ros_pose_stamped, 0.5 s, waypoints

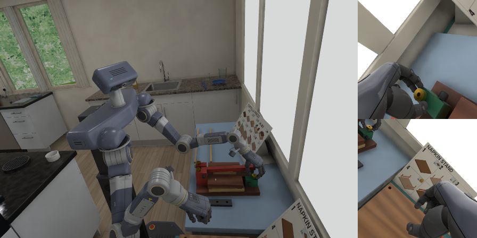R 414 -359 242, 0 0 -100, 99 17 0, 18, tips 15 24 125, 16 69 125, 7 44 74, -10 40 66, -22 39 59. L 676 22 101, 0 -1 -100, -89 45 0, 25, tips 16 -27 124, 24 -67 125, 6 -67 125, -10 -40 65, -22 -39 58. Base. Camera 487 -846 887, -18 88 -43, 98 13 -13
right_pose: {position: {x: 0.4139, y: -0.3589, z: 0.2421}, orientation: {x: 0.643, y: 0.766, z: -0.001, w: 0.000}}
right_gripper: {position: 0.0178}
right_thumb: {thumb_x: 0.0150, thumb_y: 0.0236, thumb_z: 0.1248}
right_index: {index_x: 0.0156, index_y: 0.0691, index_z: 0.1254}
right_middle: {middle_x: 0.0066, middle_y: 0.0437, middle_z: 0.0738}
right_ring: {ring_x: -0.0099, ring_y: 0.0400, ring_z: 0.0657}
right_little: {little_x: -0.0216, little_y: 0.0391, little_z: 0.0590}
left_pose: {position: {x: 0.6759, y: 0.0224, z: 0.1006}, orientation: {x: 0.525, y: -0.851, z: 0.004, w: 0.003}}
left_gripper: {position: 0.0248}
left_thumb: {thumb_x: 0.0160, thumb_y: -0.0273, thumb_z: 0.1239}
left_index: {index_x: 0.0237, index_y: -0.0672, index_z: 0.1253}
left_middle: {middle_x: 0.0061, middle_y: -0.0671, middle_z: 0.1253}
left_ring: {ring_x: -0.0096, ring_y: -0.0398, ring_z: 0.0646}
left_little: {little_x: -0.0216, little_y: -0.0390, little_z: 0.0584}
base: {forward: 0.0000, left: 0.0000, turn_left: 0.000}

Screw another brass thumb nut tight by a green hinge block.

right_pose: {position: {x: 0.4141, y: -0.3596, z: 0.2419}, orientation: {x: 0.643, y: 0.766, z: -0.001, w: 0.001}}
right_gripper: {position: 0.0177}
right_thumb: {thumb_x: 0.0152, thumb_y: 0.0228, thumb_z: 0.1248}
right_index: {index_x: 0.0155, index_y: 0.0690, index_z: 0.1254}
right_middle: {middle_x: 0.0065, middle_y: 0.0439, middle_z: 0.0739}
right_ring: {ring_x: -0.0099, ring_y: 0.0399, ring_z: 0.0657}
right_little: {little_x: -0.0214, little_y: 0.0391, little_z: 0.0590}
left_pose: {position: {x: 0.6768, y: 0.0201, z: 0.1002}, orientation: {x: 0.873, y: -0.488, z: 0.002, w: 0.002}}
left_gripper: {position: 0.0167}
left_thumb: {thumb_x: 0.0149, thumb_y: -0.0303, thumb_z: 0.1239}
left_index: {index_x: 0.0237, index_y: -0.0621, index_z: 0.1253}
left_middle: {middle_x: 0.0061, middle_y: -0.0621, middle_z: 0.1253}
left_ring: {ring_x: -0.0096, ring_y: -0.0398, ring_z: 0.0648}
left_little: {little_x: -0.0212, little_y: -0.0388, little_z: 0.0592}
base: {forward: -0.0001, left: 0.0000, turn_left: 0.000}
